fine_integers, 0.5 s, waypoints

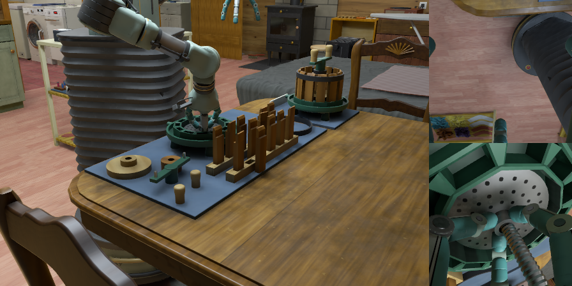R 389 -340 773, -12 40 -91, -27 87 42, 19, tips 0 -12 142, 18 8 146, -18 8 146. L 413 197 1044, 0 0 -100, 0 -100 0, 142, tips 0 82 147, 71 -41 147, -71 -41 147. Base. Camera 664 -1477 1186, -19 91 -37, 98 20 -1
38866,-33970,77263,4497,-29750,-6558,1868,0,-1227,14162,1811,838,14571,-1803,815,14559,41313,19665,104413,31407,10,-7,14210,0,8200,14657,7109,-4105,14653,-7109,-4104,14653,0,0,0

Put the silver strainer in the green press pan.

38837,-33883,77175,4512,-29768,-6447,2184,0,-1481,14173,2013,994,14588,-1985,978,14571,41295,19640,104429,31337,24,-36,14210,0,8201,14657,7109,-4105,14653,-7109,-4105,14653,-2,6,-2
